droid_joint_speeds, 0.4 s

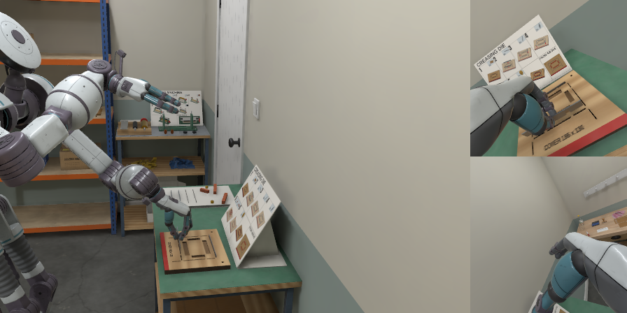R joints 104 54 -60 129 -147 102 -36, 702 -213 1435, 83 35 -43, 39 -92 2, 119, tips 21 -14 152, 30 130 154, 6 130 155. L joints 59 7 -57 94 2 -97 67, 719 -118 897, 5 1 -100, -97 -24 -5, 0, tips 22 -47 153, 34 -65 155, 10 -66 154. Torso joints 521. Base. Camera 956 -1736 1729, -2 95 -30, 100 3 3

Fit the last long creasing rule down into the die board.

[0.00, 0.00, 0.00, 0.00, 0.00, 0.00, 0.00, 0.00, 0.000, 0.000, 0.000, 0.000, 0.000, 0.000, 0.000, 0.000, 0.000, -0.02, -0.01, -0.01, -0.03, -0.02, 0.03, 0.01, 1.00, 0.000, 0.000, 0.000, 0.000, 0.000, 0.000, 0.000, 0.000, 0.000, 0.000, 0.000, 0.000, 0.000]
